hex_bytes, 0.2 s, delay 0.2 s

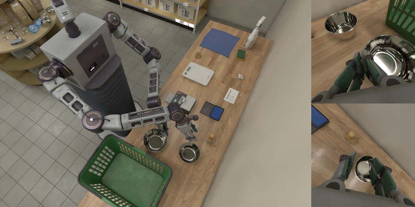R 170 1017 345, 48 84 -25, -15 -20 -97, 50. L 9 1130 396, 27 75 -61, -80 -17 -58, 6. Camera 1205, -4 88 48, 100 5 0

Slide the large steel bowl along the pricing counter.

8007FF8008008008008E871D6A86FC800800800FFF
